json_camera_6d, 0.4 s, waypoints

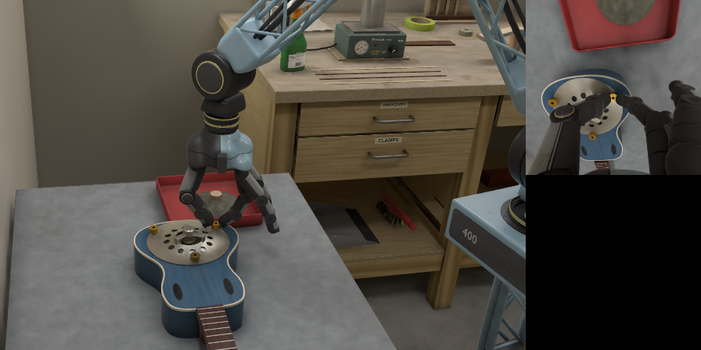R -84 75 1344, -7 89 46, 99 1 14, 7, tips 0 -16 175, 30 100 174, 0 14 177, -30 101 174. Camera 780, 7 -88 -46
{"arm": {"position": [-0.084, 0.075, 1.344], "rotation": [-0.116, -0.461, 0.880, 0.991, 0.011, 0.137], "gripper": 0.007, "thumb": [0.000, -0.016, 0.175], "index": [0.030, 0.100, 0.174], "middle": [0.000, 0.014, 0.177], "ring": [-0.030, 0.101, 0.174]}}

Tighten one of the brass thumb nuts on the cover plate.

{"arm": {"position": [-0.084, 0.075, 1.344], "rotation": [-0.118, -0.462, 0.879, 0.990, 0.011, 0.139], "gripper": 0.008, "thumb": [0.000, -0.017, 0.175], "index": [0.030, 0.101, 0.173], "middle": [0.000, 0.015, 0.177], "ring": [-0.030, 0.100, 0.174]}}
